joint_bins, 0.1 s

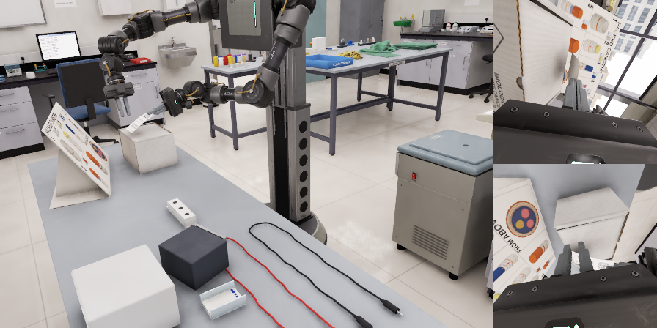R joints 82 23 -100 60 -56 17 48, 657 -168 193, 7 42 -91, -99 12 -2, 14. L joints 27 -4 -73 82 61 -42 -81, 596 -58 197, 94 -12 -31, 31 -4 95, 0. Torso joints 887. Base. Camera 1249 1352 580, -57 -72 -38, -76 64 -6

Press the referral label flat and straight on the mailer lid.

127 122 128 123 128 127 130 33 126 128 128 124 126 131 132 0 128 128 128 128
